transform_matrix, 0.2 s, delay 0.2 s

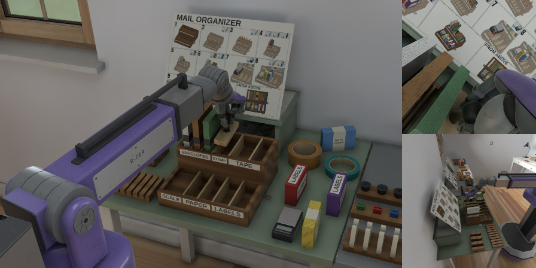R 725 -85 979, 0 0 -100, 100 -1 0, 11, tips 14 34 121, 24 62 122, 6 59 121, -8 29 65, -17 31 56. Base. Camera -531 -626 1822, 75 38 -54, 41 -91 -7
matrix: 0.008 1.000 0.002 0.725 1.000 -0.008 0.000 -0.085 0.000 0.002 -1.000 0.979; gripper: 0.011; thumb: 0.014 0.034 0.121; index: 0.024 0.062 0.122; middle: 0.006 0.059 0.121; ring: -0.008 0.029 0.065; little: -0.017 0.031 0.056
base: 0.000 0.000 0.000

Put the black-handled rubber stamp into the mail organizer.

matrix: -0.008 0.998 -0.065 0.724 1.000 0.008 0.008 -0.091 0.009 -0.065 -0.998 0.966; gripper: 0.000; thumb: 0.016 0.049 0.115; index: 0.022 0.053 0.120; middle: 0.006 0.055 0.119; ring: -0.008 0.028 0.063; little: -0.016 0.031 0.057
